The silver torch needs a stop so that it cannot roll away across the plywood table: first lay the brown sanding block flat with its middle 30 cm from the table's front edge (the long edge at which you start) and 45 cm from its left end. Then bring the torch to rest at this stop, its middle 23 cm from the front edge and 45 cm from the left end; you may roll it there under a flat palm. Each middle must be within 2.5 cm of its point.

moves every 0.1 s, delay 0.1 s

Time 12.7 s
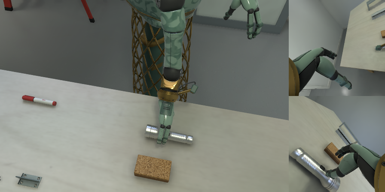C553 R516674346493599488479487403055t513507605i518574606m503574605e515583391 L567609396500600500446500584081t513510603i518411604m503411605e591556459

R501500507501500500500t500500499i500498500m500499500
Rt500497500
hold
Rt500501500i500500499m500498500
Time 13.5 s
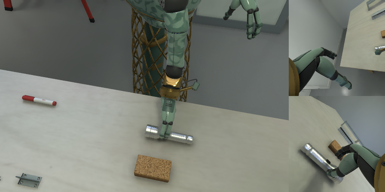C553 R518677350492599490479489403048t513510605i518571606m503571605e517584391 L567609396500600500446500584081t513510603i518411604m503411605e591556459

R500517501t499500500i500500499m500499500
R500513501t500496500i500502500m500499500
R500508502500500500500m500501500
hold
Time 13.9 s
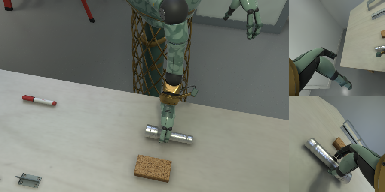C553 R518685349492599491479489403042t513513604i518568605m504568605e518591389 L566609396500600500446500584081t513510603i518411604m503411605e591556459

hold
Rt500502500i500498500m500499500
Rt500511500i500490500m500490500
Rt500512500i500488500m500488500
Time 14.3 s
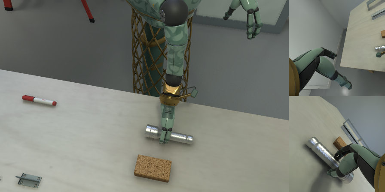C553 R518686350492599491479489403043t513512604i518568605m504568605e518592389 L567609396500600500446500584081t513510603i518411604m503411605e591556459

Rt500502500i500499500m500499500
Rt500509498i500495499m500498499
Rt501519495i499489497m500495498
Rt503529489i499481494m500490497
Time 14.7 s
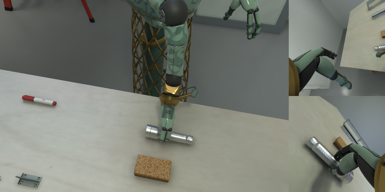C553 R518686350492599491479489403026t513521604i518560605m504561605e518592389 L567609396500600500446500584081t513510603i518411604m503411605e591556459

Rt503525490
Rt503525490i500481494m500490497
R500492502
R500482502t502524491
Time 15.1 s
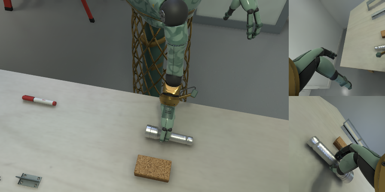C553 R518685350492599491479489403023t513524604i518559605m503559605e518592389 L566609396500600500446500584081t513510603i518411604m503411605e591556459

R500478502t502523491i499483495
R500478502t502522492i499484495m501492497
R500484503t502520493i499486496m501492498
Rt501518494m500493498
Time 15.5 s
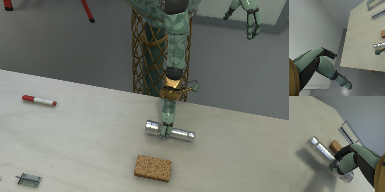C553 R518677349493599491479489403023t513523604i518559605m504559605e517584391 L566609396500600500446500584081t513510603i518411604m503411605e591556459

Ri499487496
Rt501517495i499487497
R499499501t501516495i500488497
R495499496499500500500i500488497m501494498
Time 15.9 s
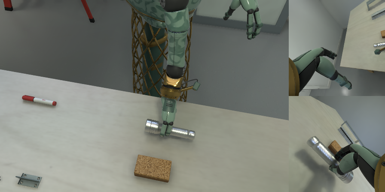C553 R518676350492599491479489403024t513523604i517559605m503559605e517583391 L567609396500600500446500584081t513510603i518411604m503411605e591556459

R489501490497500501500
R483504485495501501500t501518495
R481506482494501501500
R484510485495500501500t502519494i499487496m500493498
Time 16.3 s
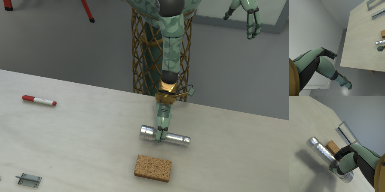C553 R512678343491599486478484404024t513522604i518559605m504559605e515586389 L567609396500600500446500584081t513510603i518411604m503411605e591556459

R489513490
R494514495
R498514499t501517495i500489497m500494498
R499509501t500508498i500495499m500497499
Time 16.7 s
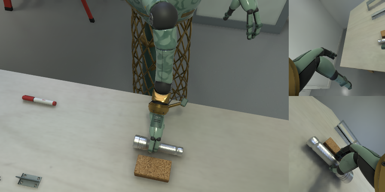C553 R508684338491598483479481404024t513522604i517558605m504559605e512593387 L566609396500600500446500584081t513510603i518411604m503411605e591556459

Rt500499500i500501500m500501500
Rt500498500i500502500m500502500
Rt500497500i500503500m500503500
Rt500497500i500503500m500504500
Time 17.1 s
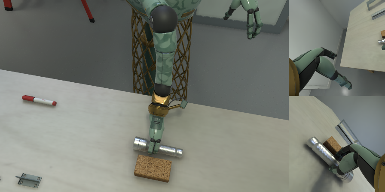C553 R508685338491598483479481404028t513520604i518561605m504561605e511596386 L567609396500600500446500584081t513510603i518411604m503411605e591556459

Rt500493500i500505500m500505500
Ri500503500m500503500
hold
hold
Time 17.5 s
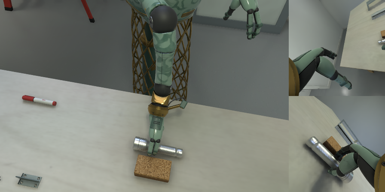C553 R508686338491598483479481404038t513514604i518565605m504566605e511596386 L566609396500600500446500584081t513510603i518411604m503411605e591556459

hold
R499498502496500501500
R498497502491500503500t500498500i500502500m500501500
R498497500488500503500m500502500
R498496498487500503500m500501500
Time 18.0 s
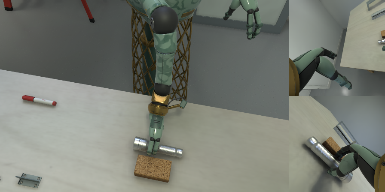C553 R507685338489597477479475406040t513513604i518565605m504566605e512597387 L566609396500600500446500584081t513510603i518411604m503411605e591556459

R498495496488500503500t500496500i500504500m500504500
R498496494490500502500t500499500i500502500m500501500
R498496492493500501500t500494500i500506500m500506500
R497496492496500501500t500498500i500501500m500501500
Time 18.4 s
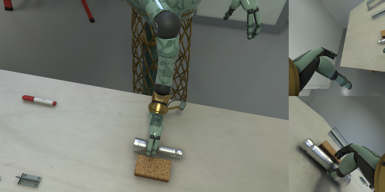C553 R507683335485591460480458411047t512509604i518569605m504569605e514601387 L567609396500600500446500584081t513510603i518411604m503411605e591556459

R497497493t500492500i500506500m500506500
R498498495t500493500
R499498498
Rt501497500
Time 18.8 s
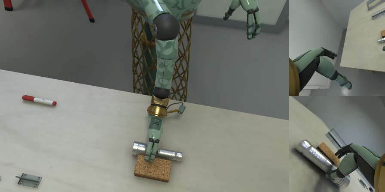C553 R506682331485589457481455413060t512502604i518574605m504574605e514602387 L566609396500600500446500584081t513510603i518411604m503411605e591556459

Rt501500500
hold
Rt500501500i500503500m500503500
R501492504t500492500i500511500m500512500
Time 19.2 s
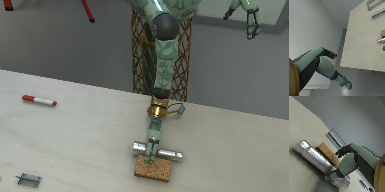C553 R505682331485589457481455413064t513499604i518576605m504575605e513602387 L567609396500600500446500584081t513510603i518411604m503411605e591556459

R501483507t500488498m500514500
R503474513501500499500t500491498i500507499
R504467520503500498500t500497499i500504499
R505465525505500498500
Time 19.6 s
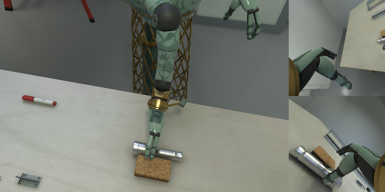C553 R506674335486590458480456412080t513489603i518587605m504589605e514595387 L566609396500600500446500584081t513510603i518411604m503411605e591556459

R505468526506500498500
R504475522505500498500
R503483515504500498500
R502491509
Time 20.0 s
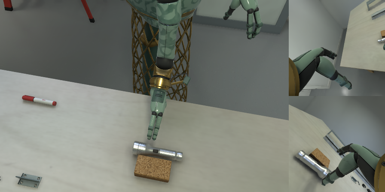C553 R508661345489593465479464409080t513489603i518589604m504590605e513578392 L567609396500600500446500584081t513510603i518411604m503411605e591556459

R501497504501500500500
hold
hold
hold
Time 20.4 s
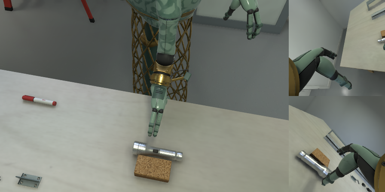C553 R509660346489594467479465409080t513489603i518589604m504590605e512574393 L566609396500600500446500584081t513510603i518411604m503411605e591556458

hold
hold
hold
hold
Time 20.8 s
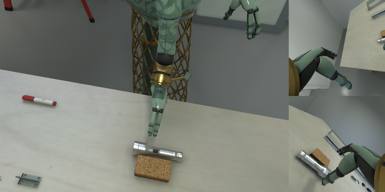C553 R509660346489594467479465409080t513489603i518589604m504590605e513574393 L567609396500600500446500584081t513510603i518411604m503411605e591556459

hold
hold
hold
hold
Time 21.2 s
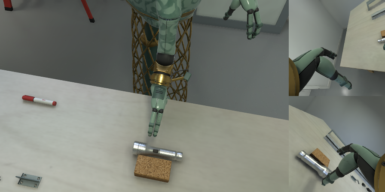C553 R509660346489594467479465409080t513489603i518589604m504590605e513574393 L566609396500600500446500584081t513510603i518411604m503411605e591556459

hold
hold
hold
hold
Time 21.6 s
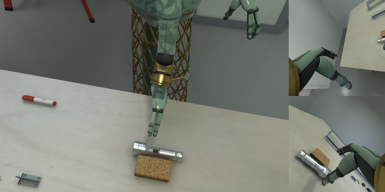C553 R509660346489594467479465409080t513489603i518589604m504590605e513574393 L566609396500600500446500584081t513510603i518411604m503411605e591556459

done
